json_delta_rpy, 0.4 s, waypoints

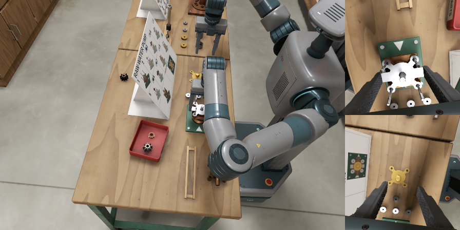R 449 -158 169, 0 0 -100, -100 6 0, 67. L 464 117 84, 0 0 -100, 100 -7 1, 91. Base. Camera 630 733 944, -4 -56 -83, -100 -2 6

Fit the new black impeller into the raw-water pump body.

{"right": {"position": {"x": -0.2, "y": -0.2, "z": 0.1}}, "left": {"position": {"x": -0.2, "y": 0.0, "z": -3.5}, "rotation": {"roll": 0.0, "pitch": 0.2, "yaw": 0.0}, "grip": 0.80}, "base": {"forward": 0.0, "left": -0.2, "turn_left": 0.0}}
